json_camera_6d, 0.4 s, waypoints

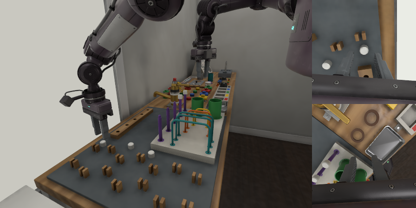R 227 -144 784, 5 94 34, 95 -15 29, 30. L -188 101 554, 6 94 33, -75 -18 63, 40. Base. Camera 327, -5 -94 -33
{"right": {"position": [0.227, -0.144, 0.784], "rotation": [-0.319, -0.306, 0.897, 0.947, -0.150, 0.286], "gripper": 0.030}, "left": {"position": [-0.188, 0.101, 0.554], "rotation": [-0.657, 0.286, -0.698, -0.752, -0.180, 0.634], "gripper": 0.040}, "base": [0.000, 0.000, 0.000]}

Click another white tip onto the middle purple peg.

{"right": {"position": [0.228, -0.143, 0.784], "rotation": [-0.319, -0.306, 0.897, 0.946, -0.151, 0.285], "gripper": 0.030}, "left": {"position": [-0.187, 0.124, 0.562], "rotation": [-0.660, 0.284, -0.696, -0.750, -0.183, 0.636], "gripper": 0.040}, "base": [0.000, 0.000, 0.000]}
